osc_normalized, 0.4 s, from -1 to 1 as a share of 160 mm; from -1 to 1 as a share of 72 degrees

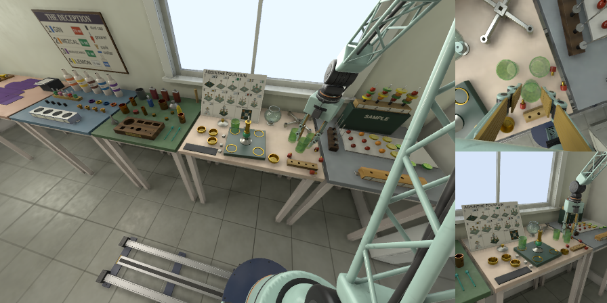R 729 -29 94, 0 0 -100, -50 -87 0, 54. Base. Camera 56 229 659, 64 16 -75, 25 -97 0

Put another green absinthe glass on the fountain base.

[-0.101, 0.370, 0.246, 0.000, 0.000, 0.000, 0.42, 0.000, 0.000, 0.000]
